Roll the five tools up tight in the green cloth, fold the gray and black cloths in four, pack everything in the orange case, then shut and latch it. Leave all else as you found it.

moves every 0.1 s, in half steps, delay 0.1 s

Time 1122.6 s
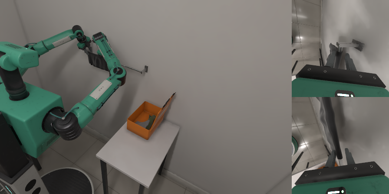C538 R436659576520590537543457580031e467635476 L390658599520591537543458580033e303643537

hold
L500498497
hold
hold
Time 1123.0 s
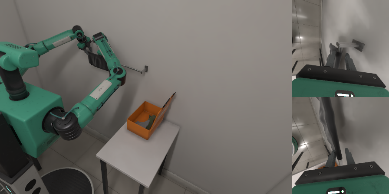C538 R436659576520590537543457580031e467635476 L390658600520591537543458580033e303643537

hold
hold
hold
hold
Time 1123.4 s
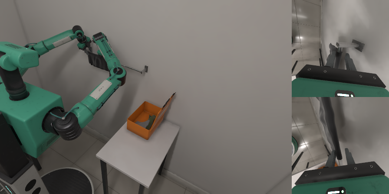C538 R436659576520590537543457580031e467635476 L390658600520591537543458580033e303643537

hold
R501498499 L500496497
R501496499
hold
R501496499 L501498499
